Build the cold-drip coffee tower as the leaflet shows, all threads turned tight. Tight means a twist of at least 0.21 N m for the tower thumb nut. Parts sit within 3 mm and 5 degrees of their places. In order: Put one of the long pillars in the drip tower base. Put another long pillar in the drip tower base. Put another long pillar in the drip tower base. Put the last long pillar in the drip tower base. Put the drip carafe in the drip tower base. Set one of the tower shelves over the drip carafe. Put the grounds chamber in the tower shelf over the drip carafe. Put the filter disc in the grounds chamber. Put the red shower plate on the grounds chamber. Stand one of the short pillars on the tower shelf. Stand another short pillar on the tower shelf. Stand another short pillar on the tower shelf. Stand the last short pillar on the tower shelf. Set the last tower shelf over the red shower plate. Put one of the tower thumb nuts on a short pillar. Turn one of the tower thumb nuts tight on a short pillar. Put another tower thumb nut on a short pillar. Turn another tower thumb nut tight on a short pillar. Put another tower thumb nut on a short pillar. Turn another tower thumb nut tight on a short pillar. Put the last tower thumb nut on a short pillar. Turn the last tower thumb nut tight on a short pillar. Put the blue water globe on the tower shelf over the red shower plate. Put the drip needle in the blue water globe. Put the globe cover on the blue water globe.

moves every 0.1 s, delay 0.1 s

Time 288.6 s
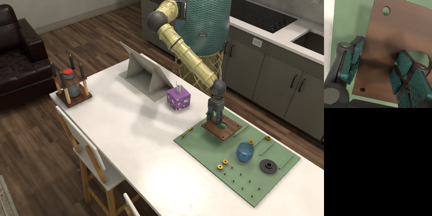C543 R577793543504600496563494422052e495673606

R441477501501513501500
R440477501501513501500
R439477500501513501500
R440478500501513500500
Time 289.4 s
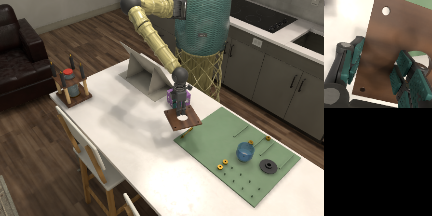C543 R524774543502600497528496404052e459657626

R441478500501513501500
R441478501501513501500
R441477500500513501500
R441477500500512500500
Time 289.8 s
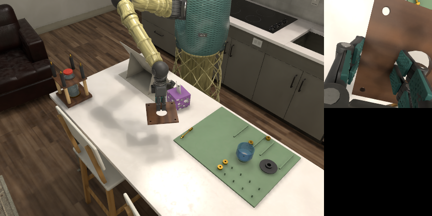C543 R497764543500600498508498400052e446654638

R442477501501512500500
R441478500501513501500
R442478500500513501500
R442477500500513501500
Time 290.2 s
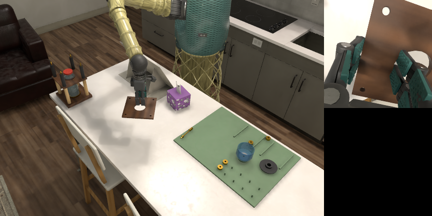C543 R471754543500600499488499401052e435652649

R442477500500513501500
R442477500501512501500
R442478500501511500500
R442477500500509501500
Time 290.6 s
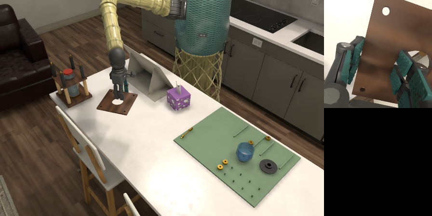C543 R445745543500600500470500405052e428652657

R442477500500507501500
R447479500500505501500
R455482500500503501500
R467486500
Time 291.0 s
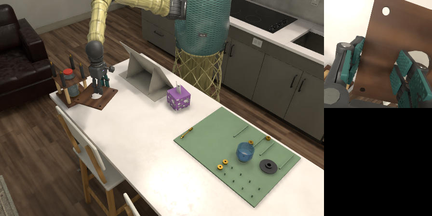C543 R420736544500600501460501408052e424654662

R479490500499501501500
R491494500
hold
hold
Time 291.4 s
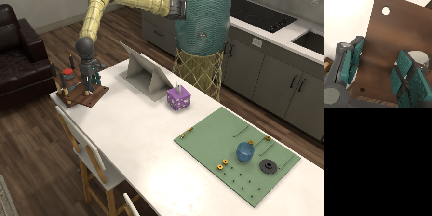C543 R411732544500600500459500409052e423655662

hold
hold
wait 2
R502498500
hold
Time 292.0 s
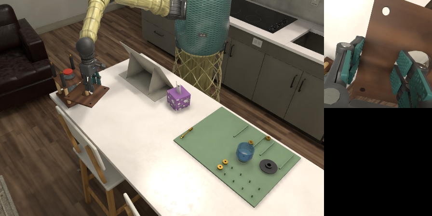C543 R412733544500600500459500409052e423655662

hold
hold
B500500496
B500500485
B500500470
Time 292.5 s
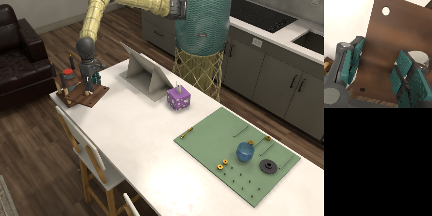C543 R411732544499600500459500409052e423655663

R498499503 B500500455
R498499504 B500500443
R499498503 B500500436
B500500432
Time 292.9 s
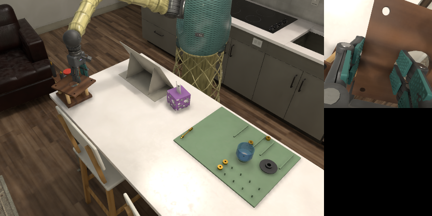C543 R387733568499600500447500415052e414655684

R502498500 B500500432
B500500436
B500500444
B500500456
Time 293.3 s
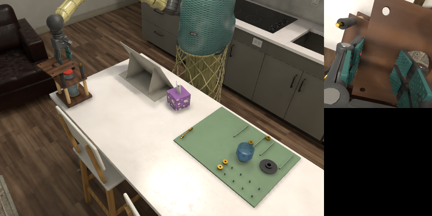C543 R356733611500600500431500428052e406655719

R503498498 B500500470
B500500486
R504498495
hold
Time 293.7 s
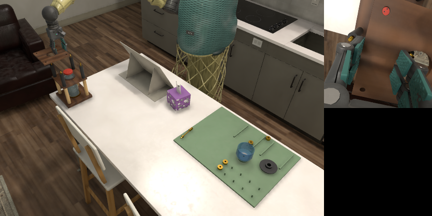C543 R344732633500600500424500435052e405655736

hold
hold
hold
hold
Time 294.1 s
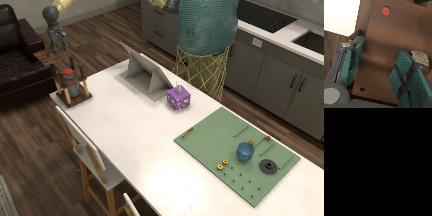C543 R345732631499600501424500434052e405654735

hold
hold
hold
R511500498
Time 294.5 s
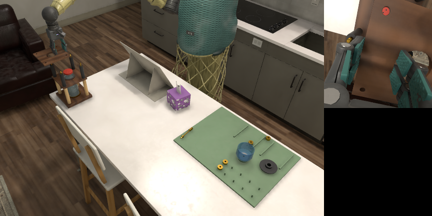C543 R344733632500600500424500435052e405655735

R518504497
R526508496
R533510494
R534510493
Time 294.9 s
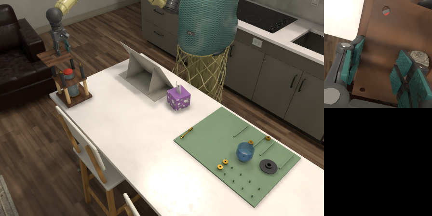C543 R351735630499600500424500435052e405653736

R530508494
R520507496
R510507498
R504505500
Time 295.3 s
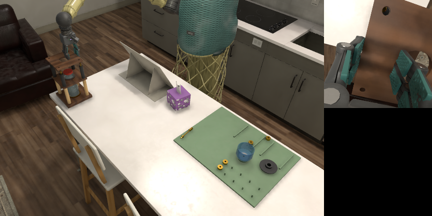C543 R364739628499600500425499434052e406651737

hold
hold
hold
hold
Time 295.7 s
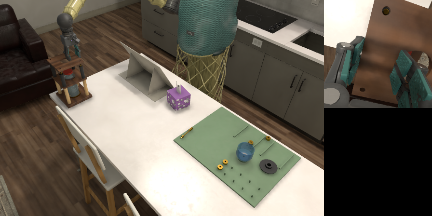C543 R364741628500600500425500434052e406652737

hold
R500500500
hold
hold
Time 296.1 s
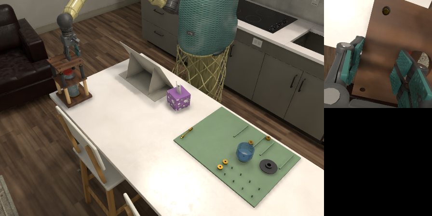C543 R364741628500600500425500434052e406652737

hold
R500501500500501500500
R500503500
R500504500
R501503500
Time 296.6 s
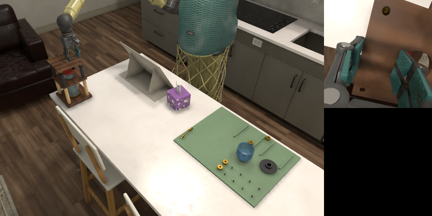C543 R364742628500600500424500435052e405652737

R501502500502500500500
R501500499504500500500
R501501498
R501503499501500500500
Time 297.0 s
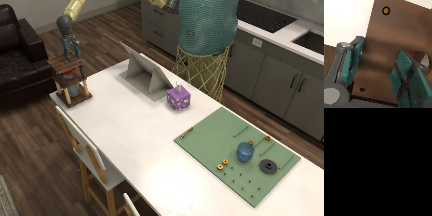C543 R364743628500600504424503435052e406652734

R501504501
R500505501
R501506500498500501500
R501506501496501501500
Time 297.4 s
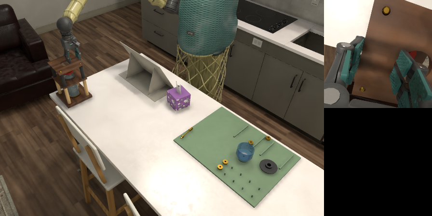C543 R364746628500600504424503435052e406653734

R501503501
R501500501498500500500
hold
hold
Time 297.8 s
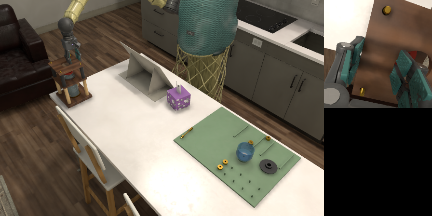C543 R364747628500600500424500435052e405654736

hold
hold
R501500500500500500524
hold
R501499500
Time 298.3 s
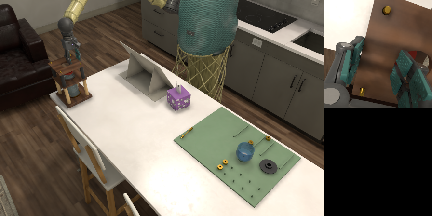C543 R364747628500600500424500435058e405654736

hold
R501493500500498500500
R500483499500494500500
R499480496500484500468
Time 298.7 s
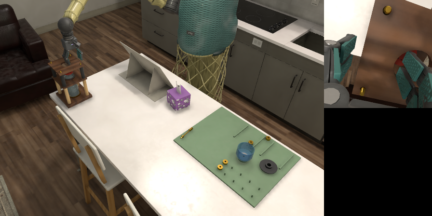C543 R364746628500600500425500434076e405654737

R498485494500469500500
R497491492500461501500
R496495492500463501500
R497496493500470500500
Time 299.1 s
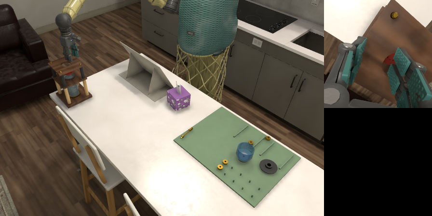C543 R363740626500600500458500409044e404655736

R499496496500479500500
R500497498500488500500
R501498499500495500500
hold
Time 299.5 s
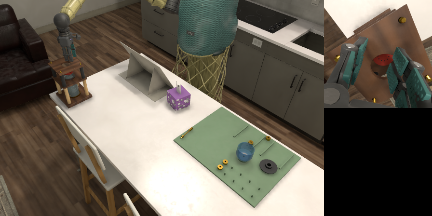C543 R362738624500600500490500400044e404657735

hold
B500500502
B500500508
B500500517
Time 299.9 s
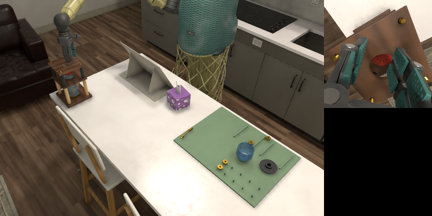C543 R362738623500600500492500400044e404657734

B500500527
R502499497 B500500535
B500500543
R502499498 B500500551
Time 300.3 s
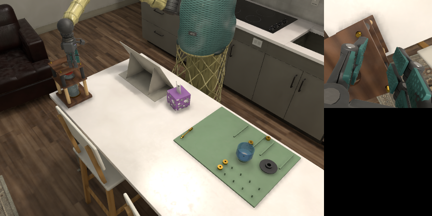C543 R374738603500600500501500400044e405657721

B500500558
B500500563
R502499499 B500500569
R502499500 B500500573
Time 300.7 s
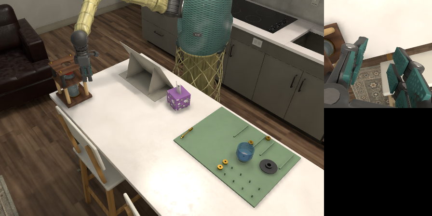C543 R402738568500600500519500402044e411657690

B500500576
R502499500 B500500579
B500500580
B500500580
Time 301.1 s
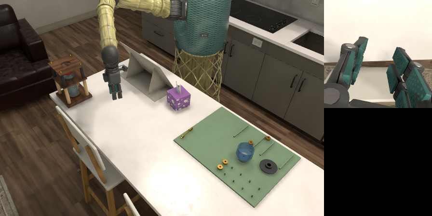C543 R448738531500600500542500409044e427657653

R501499501499499500500 B500500579
B500500578
B500500574
B500500570
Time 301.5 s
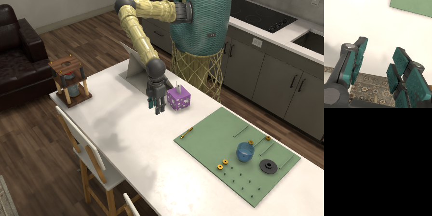C543 R503738506500600500563500423044e452657619

B500500565
B500500560
B500500553
R499499501 B500500545
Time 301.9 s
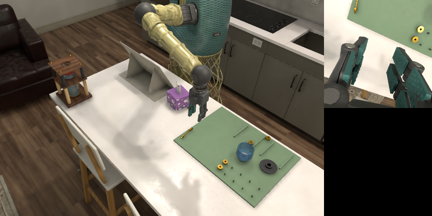C543 R550738495500600500577500436044e480657596

B500500537
R498499501500501500500 B500500529
B500500520
R499499501 B500500511
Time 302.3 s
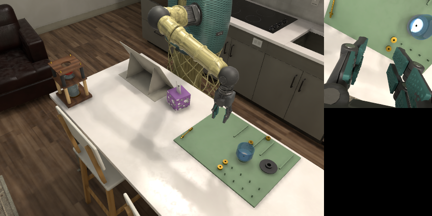C543 R575738494500600500583500444044e497657585

R498499501
hold
hold
hold
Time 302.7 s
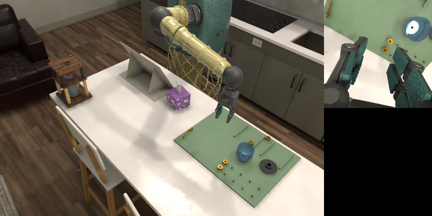C543 R577738494500600500584500445044e500657583

hold
R502505499500491500500
R502512497500480500500
R503521494500469500500
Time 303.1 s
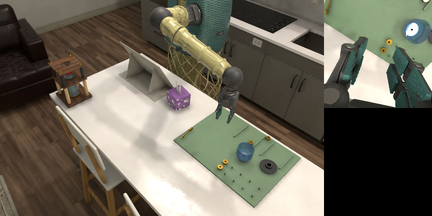C543 R578740493500600500589500454044e500658583

R505526493499461500500
R506528493499457500500
R506527493500456500500
R505528493500456500500
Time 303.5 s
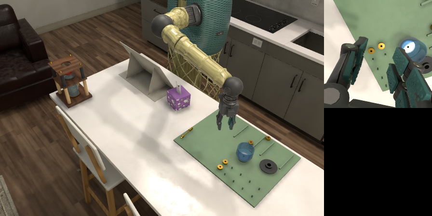C543 R580751490500600500599500512044e502666579

R505528492499456500500
R505528492499455500500
R505528492499455500500
R506528493499456500500
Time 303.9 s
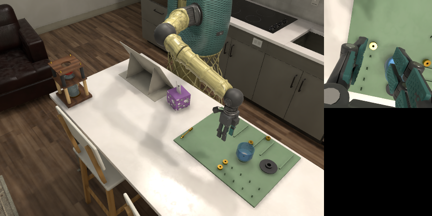C543 R582764486500600500570500572044e505675575

R506528493500456500500
R506528492500455500500
R505528492499455500500
R505528493499456500500
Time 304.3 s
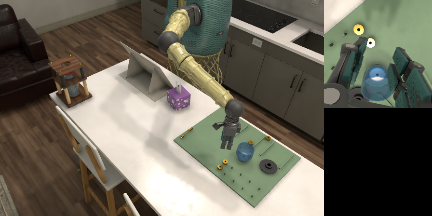C543 R584777482500600500508500600044e510684572

R505527493500457500500
R505524493500460500500
R505521494499465499500
R503515496499474500500
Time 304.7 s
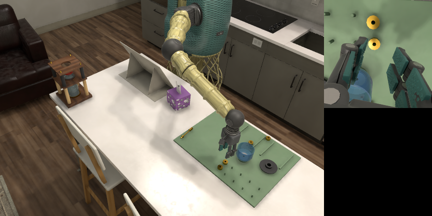C543 R586789479500600501448499585044e515694570

R501510498499483500500
R501504500500492500500
R501501501500498500500
hold
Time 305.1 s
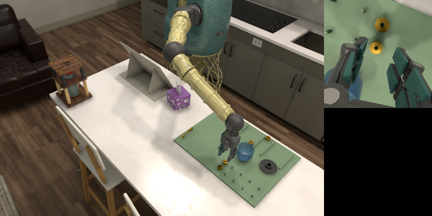C543 R587793478500600500431500572044e517698569

hold
R501508501
R502519501
R502527500
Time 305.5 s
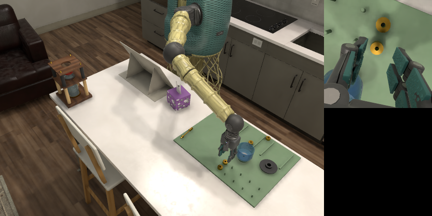C543 R587796478500600500431500572044e517698569

R502529500
R501523501
R500515501
R500506500
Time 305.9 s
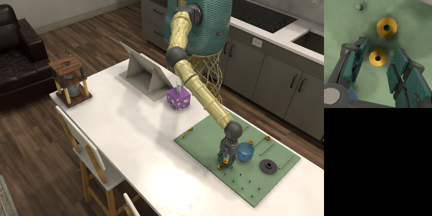C543 R587807478500600501431500572044e520704568

hold
R501500501
R500500501500500500460
R500499501500500500460
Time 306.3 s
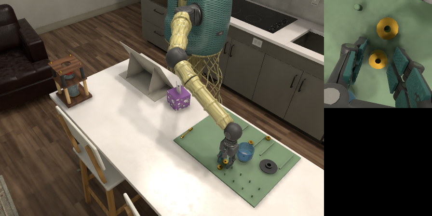C543 R588808478500600500431500572044e521706568

R500499501500500500460
hold
hold
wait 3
R501486500
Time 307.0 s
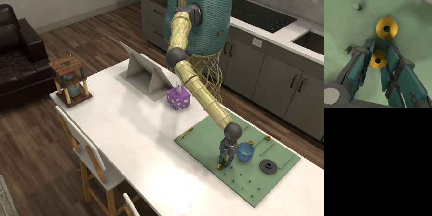C543 R587808478500600500431500572023e520706568

R500472501500499500500
R497459503500495500500
R493452506500491500500
R488445509500484500500
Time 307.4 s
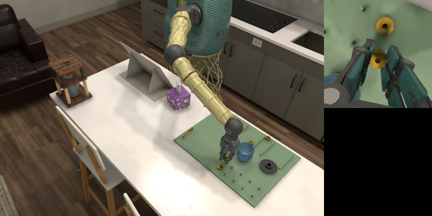C543 R587798478500600500428500570023e517700569

R482442512501477500500
R481440513501474500500
R481440513501473500500
R480440514501473501500
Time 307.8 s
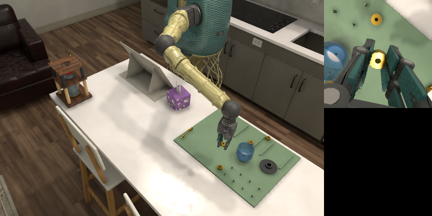C543 R580773483501600500410501544023e504688573

R479442513501474501500
R481446512501476500500
R484452511501479500500
R489464508500484500500
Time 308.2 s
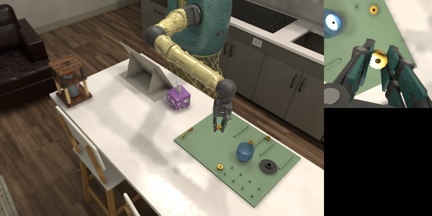C543 R571748488500600500400500507023e492679579

R493477505500489500500
R497489503
hold
hold
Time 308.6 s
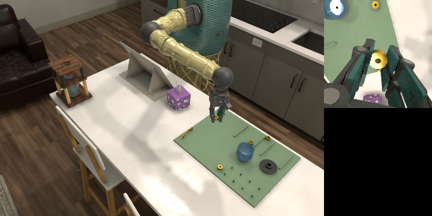C543 R567737490501600500401501490023e487676582

hold
hold
hold
R502499501
hold
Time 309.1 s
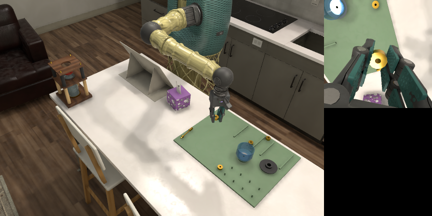C543 R567737490500600500401500490023e488676582

R502499501500499501500
hold
R500499501500500500500
B500500498
